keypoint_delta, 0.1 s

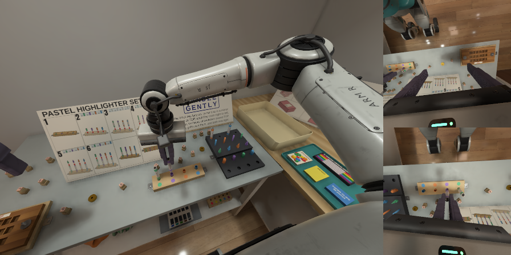R -83 403 266, 0 100 0, -99 0 -11, 11. L -398 219 107, 0 100 0, -94 0 -33, 128. Base. Head -19 42. Camera 1312, 0 67 74, 100 0 0

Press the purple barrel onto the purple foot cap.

R500500500489501498512501501 L500500500 B500500500 E501500
